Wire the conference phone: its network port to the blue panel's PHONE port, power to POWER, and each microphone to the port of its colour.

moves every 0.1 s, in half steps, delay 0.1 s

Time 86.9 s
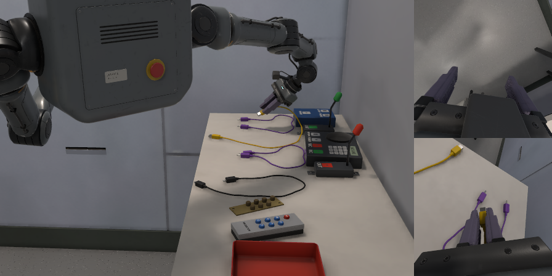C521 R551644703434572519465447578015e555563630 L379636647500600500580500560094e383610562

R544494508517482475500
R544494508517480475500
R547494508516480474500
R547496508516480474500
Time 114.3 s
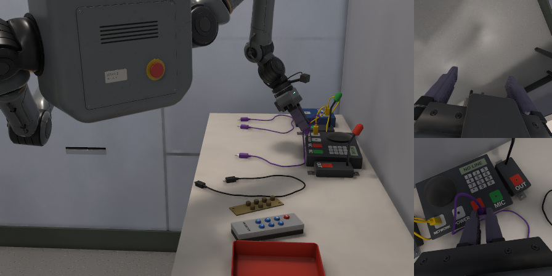C521 R579639636554580472461494408015e543512633 L379636647500600500580500560094e383610562

R531520496499498477500
R515528498499500489500
R506520500
hold
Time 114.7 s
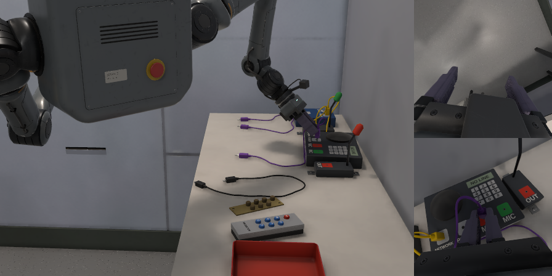C521 R586643635567569472461500408015e545523637 L379636647500600500580500560094e383610562

hold
hold
R500502500
R500506503501500501500
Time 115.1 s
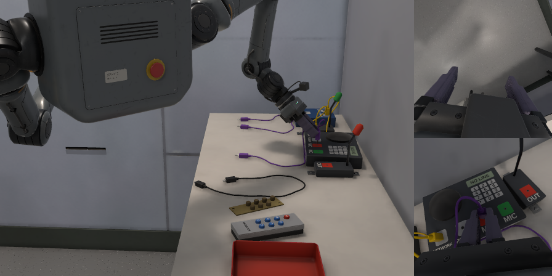C521 R586644635567569472461500408015e545524637 L379636647500600500580500560094e383610562

R500508503
R500510500
R500510500e497510506
R500510500
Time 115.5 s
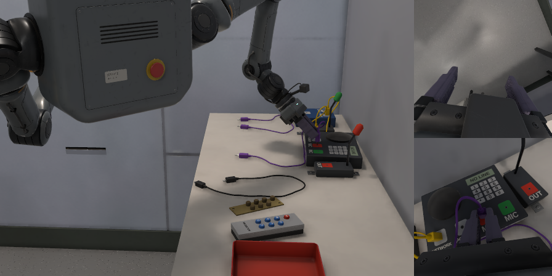C521 R587646635566569472461500408015e546525637 L379636647500600500580500560094e383610562

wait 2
R499502499
hold
R499504499
R499512499
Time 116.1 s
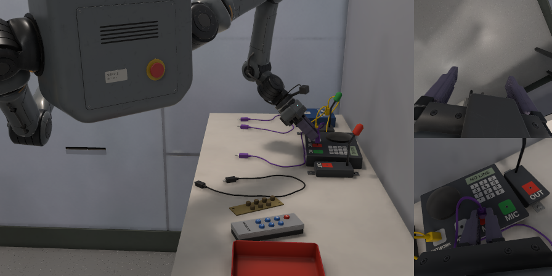C521 R587646635567569472461501408015e546527638 L379636647500600500580500560094e383610562

R500520500
R500522500
R499522499
R499520499
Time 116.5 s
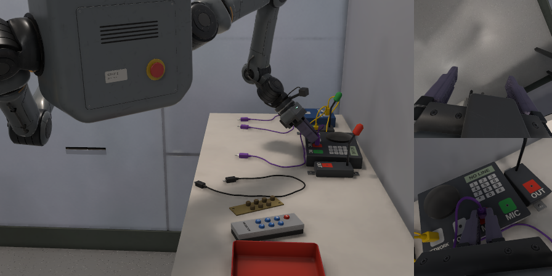C521 R587649635567569472461500408015e547529638 L379636647500600500580500560094e383610562

hold
hold
R499508499
R499500499
R499498499
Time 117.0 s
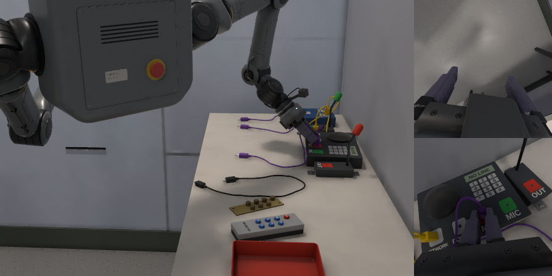C521 R587649635567568472461500408015e547530637 L379636647500600500580500560094e383610562

hold
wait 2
R499500499500500500510
R500500500500500500508
hold
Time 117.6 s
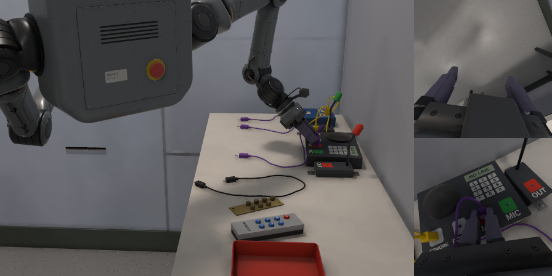C521 R587649635567569473461501408015e547529637 L379636647500600500580500560094e383610562

hold
hold
R500500500
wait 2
R489484503500500500510
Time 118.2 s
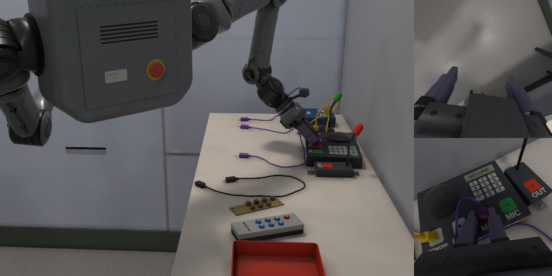C521 R587649635567569473461501408023e547529637 L379636647500600500580500560094e383610562

R478470507499500501500
R463466504498500511500
R453470498497500521500
R449476491494498530500
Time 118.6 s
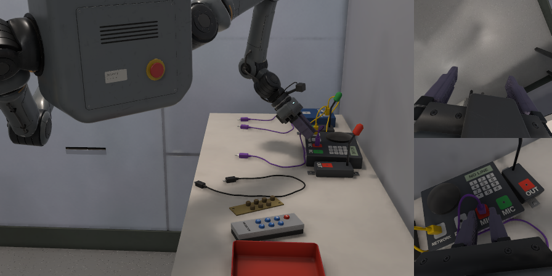C521 R582644636564571472461499408032e545523637 L379636647500600500580500560094e383610562

R447484484493498534500
R445490480495496536500
R445492477495496536500
R445494477496496537500
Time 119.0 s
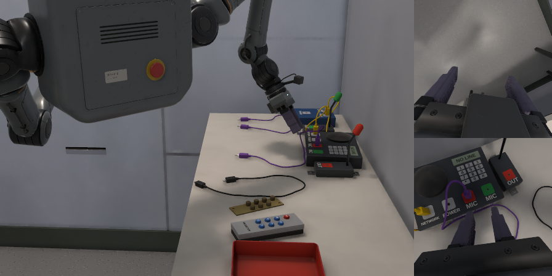C521 R570640633546584470465486407033e543511632 L379636647500600500580500560094e383610562

R445496474496496537500
R448496471496494537500
R448498468499494537500
R447498466499494537500
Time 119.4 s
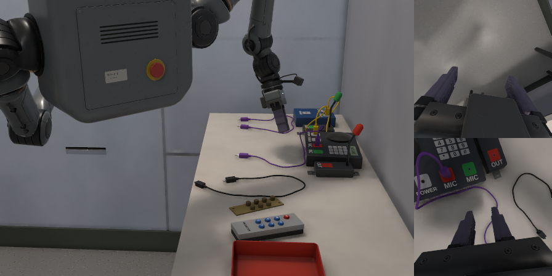C521 R558639627523592469475474407033e544503625 L379636647500600500580500560094e383610562

R449500461499494537500e506482473
R451502458500492535500
R453502457500492535500
R454502455502492537500
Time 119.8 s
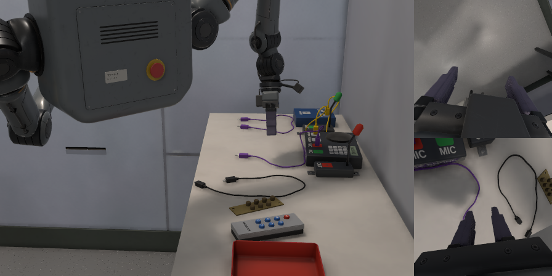C521 R547639619499595469487469406033e545499618 L379636647500600500580500560094e383610562

R455504454502492537500
R455508454503492535500
R454510455504492537500
R454510455506492535500
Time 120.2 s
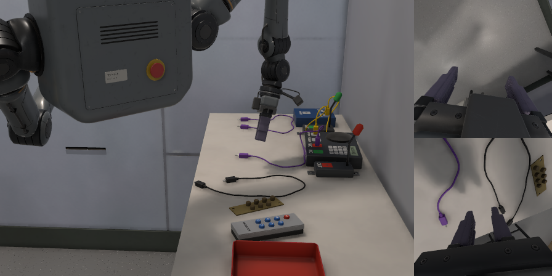C521 R537640609475592469502469405033e549500614 L379636647500600500580500560094e383610562

R457512455507490534500
R458514457509490535500
R458514457509490535500
R458516457510490534500
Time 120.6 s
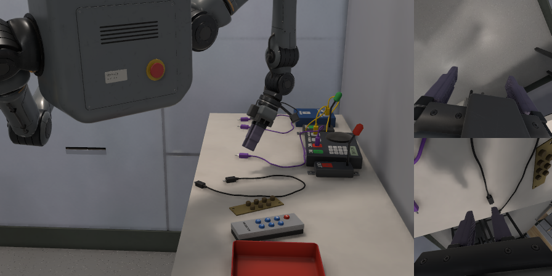C521 R527642599453584471517476404033e554506613 L379636647500600500580500560094e383610562

R459520459513492533500
R461526462514492532500
R466532466514492529500
R479538478511494521500
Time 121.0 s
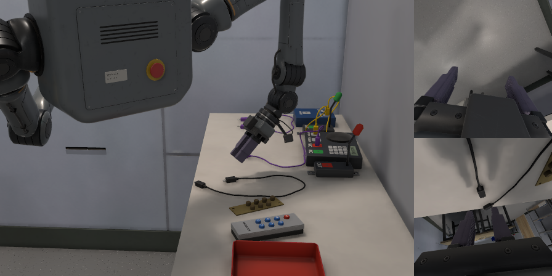C521 R518647590435572475528491404033e559518616 L379636647500600500580500560094e383610562

R493538493508496512500
R500522500503498506500
hold
hold
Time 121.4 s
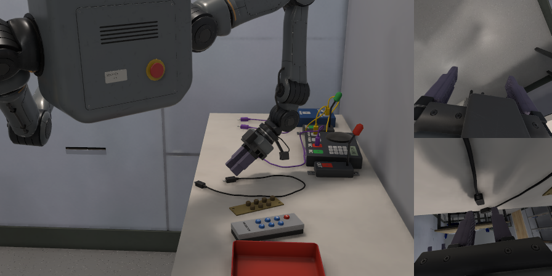C521 R515654587428566476531500405033e562530619 L379636647500600500580500560094e383610562

hold
R500512500
R500524503500502500500
R499530501
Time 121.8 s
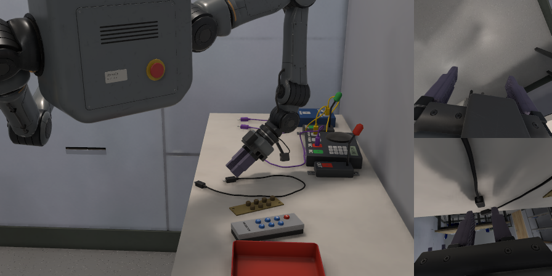C521 R516656587428566476531500405033e562531619 L379636647500600500580500560094e383610562

R500528503
R500516500
R500506500501500501500
hold
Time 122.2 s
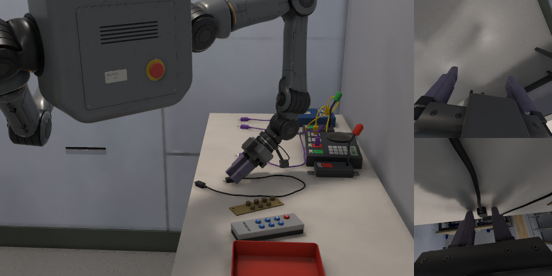C521 R516660588428566477531500405033e562537621 L379636647500600500580500560094e383610562

R500500500500500500475
hold
hold
hold
hold
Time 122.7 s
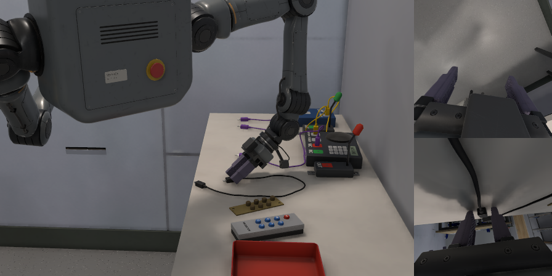C521 R516660588428565477531500405024e562538621 L379636647500600500580500560094e383610562

hold
hold
hold
R507484507499502499500
R516466512498502493500
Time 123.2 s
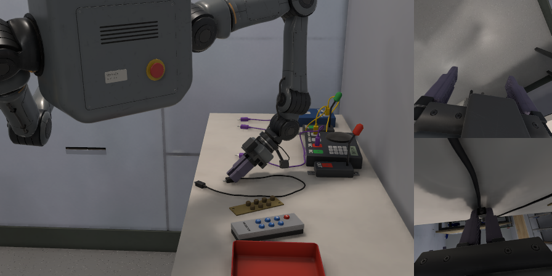C521 R516660588428565477530500405015e562537621 L379636647500600500580500560094e383610562

R529456524495506482500
R539454538490510472500
R545464546489510468500
R549478550490510466500
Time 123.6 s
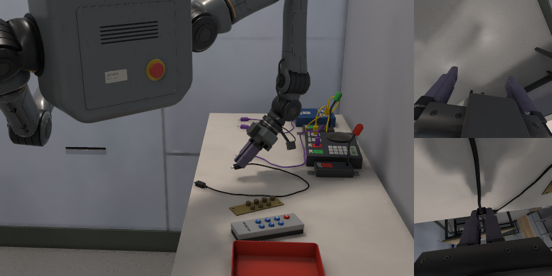C521 R523651594438575477524491403015e561522617 L379636647500600500580500560094e383610562

R549490553493510466500
R549494553493510466500
R549496553494510465500
R549496553494510465500
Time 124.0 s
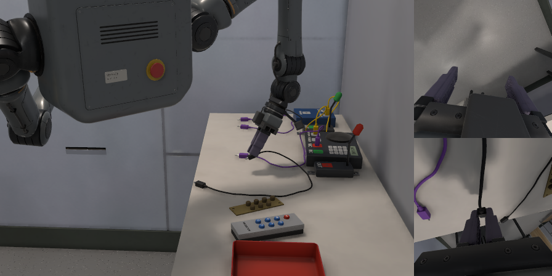C521 R533648606457587477513480403015e557511614 L379636647500600500580500560094e383610562

R549496550496510466500
R548496549497510465500
R548494549497510465500
R545494549497510465500
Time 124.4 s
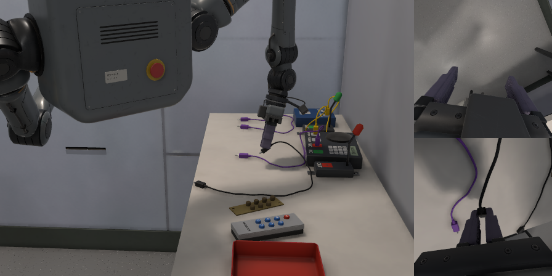C521 R544647617480595476499476403015e553506615 L379636647500600500580500560094e383610562

R545496549498510463500
R546496547498508463500
R545496546500508465500
R546496547500510465500
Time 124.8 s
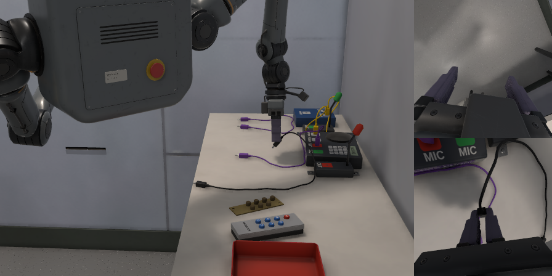C521 R554646627504597476486476404015e551506619 L379636647500600500580500560094e383610562

R547496546500510465500
R549496545500508465500
R551496542503508464500
R553496537503508464500
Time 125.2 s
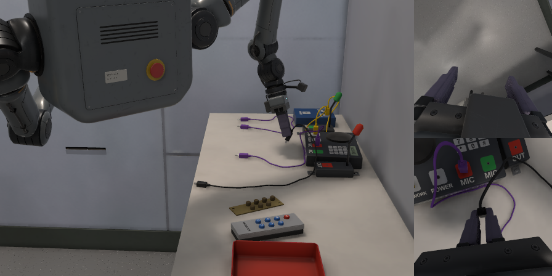C521 R565645637528593475473482405015e549511625 L379636647500600500580500560094e383610562

R557498533503508464500
R562498530504508463500
R565498527504506463500
R563500523503506464500
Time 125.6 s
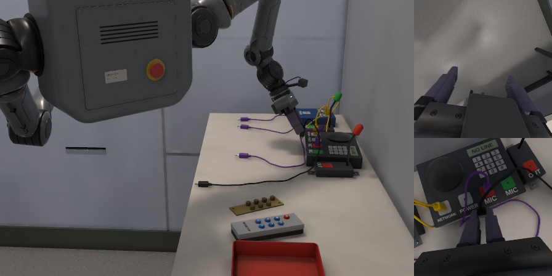C521 R578645645550583475464493407015e549519631 L379636647500600500580500560094e383610562

R553504519502504477500
R539504514501502490500
R523502507501500496500
hold
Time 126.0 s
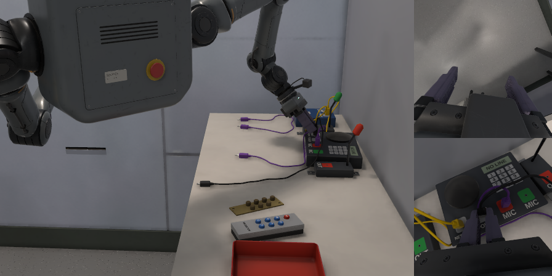C521 R588645648561575474461500408015e550527634 L379636647500600500580500560094e383610562

hold
hold
R500504500499500501500
R500508500
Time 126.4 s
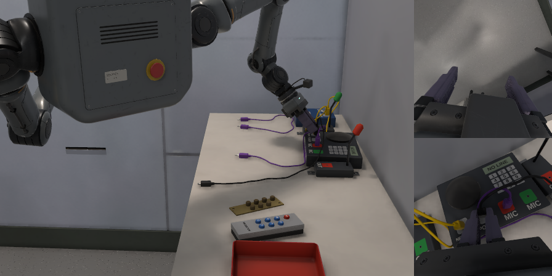C521 R588645649561575474461500408015e550527634 L379636647500600500580500560094e383610562

R500510500
R500510500
R500510500
R500510500
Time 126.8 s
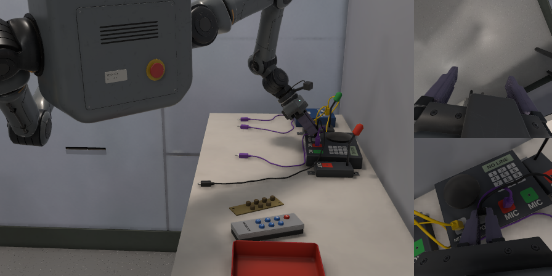C521 R588647648561575474461499408015e550529634 L379636647500600500580500560094e383610562

hold
R499506499
hold
hold
R500510500
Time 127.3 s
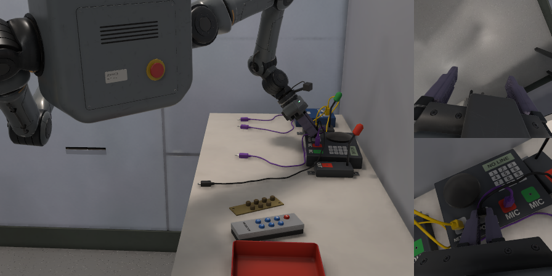C521 R588648649561575474461500408015e551530634 L379636647500600500580500560094e383610562

R500516500
R500520500
R500522500
R500518500
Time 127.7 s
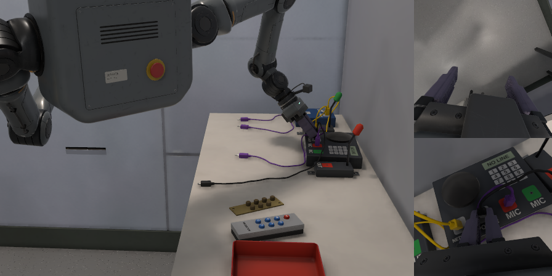C521 R588650649561574473461499408015e551533634 L379636647500600500580500560094e383610562

hold
hold
R500508500
R500500500
R500498500
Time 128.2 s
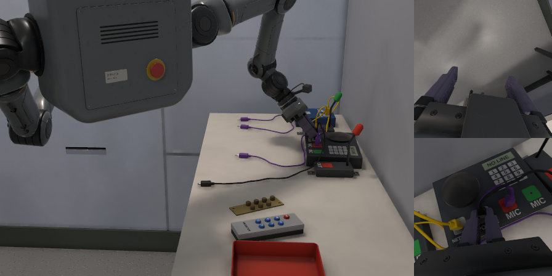C521 R589650649562574473461499408015e551533634 L379636647500600500580500560094e383610562

hold
hold
hold
R500498500500500500510
R500500500500500500508
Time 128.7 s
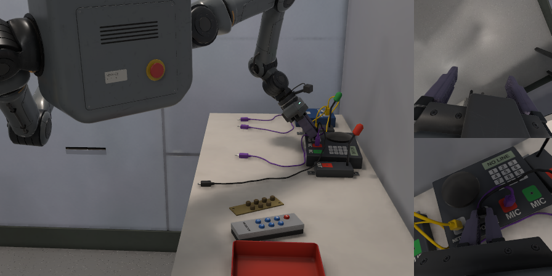C521 R589650649561575474461500408015e551532634 L379636647500600500580500560094e383610562

hold
hold
hold
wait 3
R490484505500500500510
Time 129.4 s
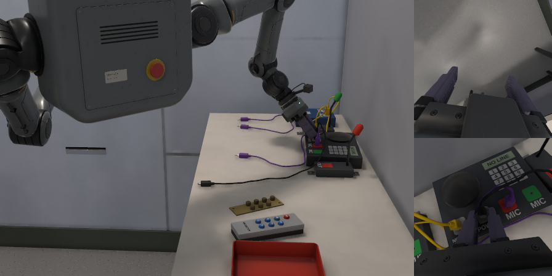C521 R589650649561575474461500408023e551532634 L379636647500600500580500560094e383610562

R475468507499500501500
R452460499502498510500
R430462485505496521500
R418472471504492528500
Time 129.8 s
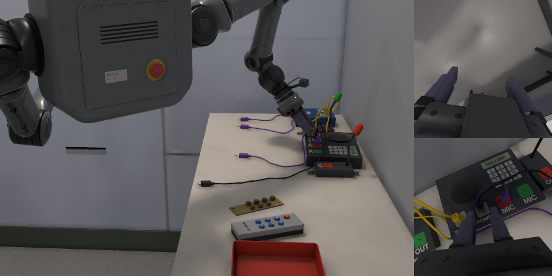C521 R583644649559577475462499408033e549525633 L379636647500600500580500560094e383610562

R415486463502492534500
R416494458502492537500
R422496458500492538500
R427496458500492538500
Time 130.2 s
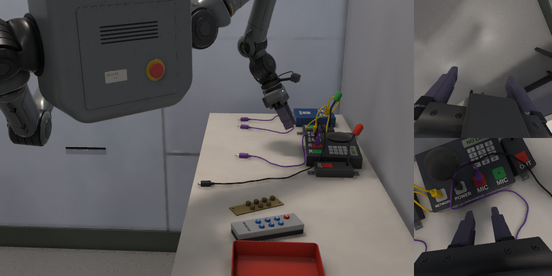C521 R565640642540589480469493405033e548510626 L379636647500600500580500560094e383610562

R433498458499494537500
R436500455497494538500
R440500453497494538500
R444500449496494537500
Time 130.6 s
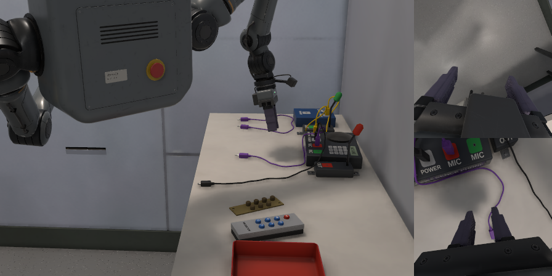C521 R550639632515597481477485404033e550503617 L379636647500600500580500560094e383610562

R447502449496494537500
R447504449496494537500
R447502449497496538500
R445504444497496538500
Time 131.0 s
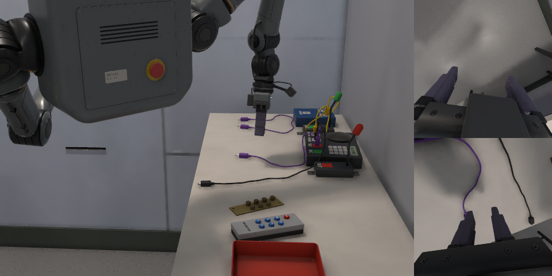C521 R538639621489597478487477404033e552500610 L379636647500600500580500560094e383610562

R444506440499496537500
R439508439499496537500
R435508435502498537500
R430512428506498535500
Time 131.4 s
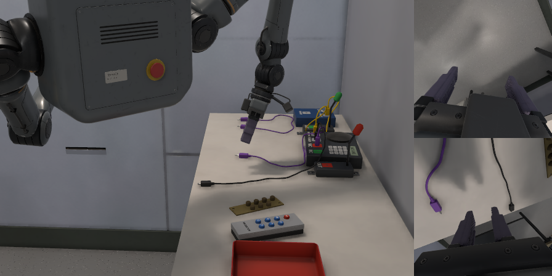C521 R525641608463590477497474404033e556503606 L379636647500600500580500560094e383610562

R426516424510498531500
R427520425515500525500
R430522428521500519500
R435528435523502510500
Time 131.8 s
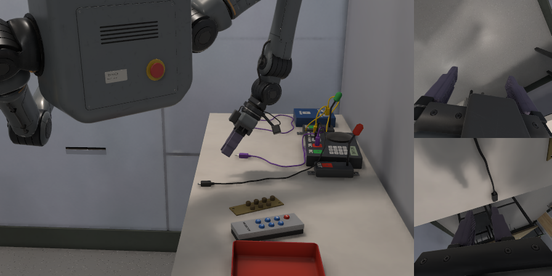C521 R509644592443580483503481402033e561512607 L379636647500600500580500560094e383610562

R445534444524502503500e515602549
R469538466520502499500e503602562
R490538488511502497500e494586548
R500526500
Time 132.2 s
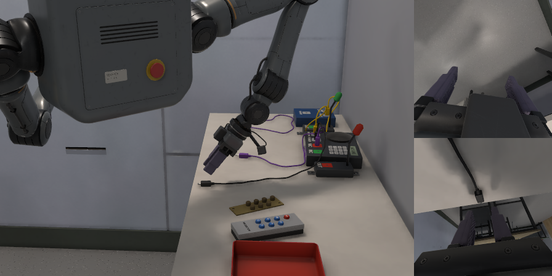C521 R498651581439579496503498400033e564532616 L378636646500600500580500560094e383610562

R501510501503500500500
R501500501
hold
hold
